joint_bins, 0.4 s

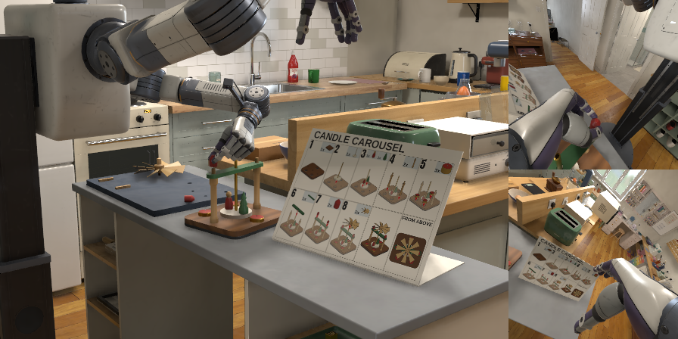R joints 23 101 13 119 99 -84 31, 409 -395 506, 0 0 -100, 100 0 0, 96, tips 15 -12 123, 21 106 124, 4 106 125, -13 107 122, -28 104 102. L joints 68 15 -83 68 126 -94 -40, 408 -3 193, -69 22 -69, 31 95 -1, 7, tips 16 -31 124, 15 -61 125, 6 -45 63, -10 -43 56, -22 -42 51. Torso joints 842. Base. Camera -543 -1424 563, 59 78 -23, 80 -60 0

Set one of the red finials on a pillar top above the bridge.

128 128 128 128 128 128 128 255 128 128 128 128 128 128 128 128 128 128 128 128 128 128 128 125 128 128 125 124 130 123 0 128 127 127 128 130 127 128 128 128 128 128 128 128 128 128 128 128 128 128
